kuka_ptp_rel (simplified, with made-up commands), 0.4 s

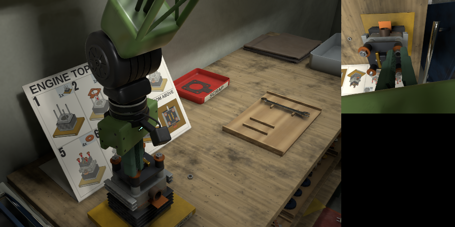R joints -16 10 132 0 38 164, 530 137 174, 0 0 -100, -54 84 0, 12. Torso joints 559. Base. Camera 66 285 614, 76 -37 -54, -44 -90 -1

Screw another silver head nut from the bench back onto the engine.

PTP_REL {A1 -0.02, A2 0.01, A3 -0.01, A4 -0.01, A5 0.03, A6 0.18}
GRIP(27.1)
